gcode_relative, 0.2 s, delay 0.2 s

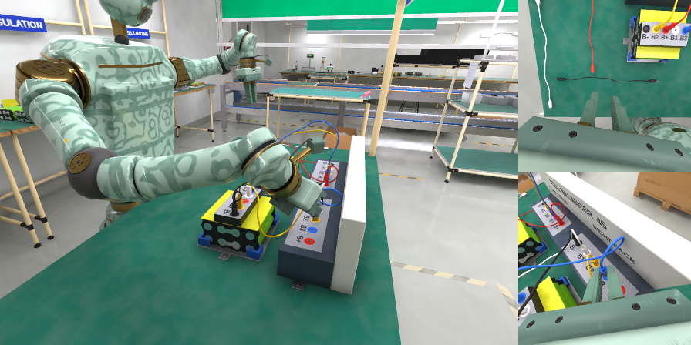R 702 -196 131, 36 60 -71, 86 -51 0, 11. L 369 344 249, 14 -3 -99, -20 -98 0, 23. Base. Camera 752 -695 431, -29 86 -41, 95 32 1

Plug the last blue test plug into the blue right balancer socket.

T1 G91 G1 X0.6 Y-0.1 Z-1.5 A0.0 B0.0 C0.0 S0.0
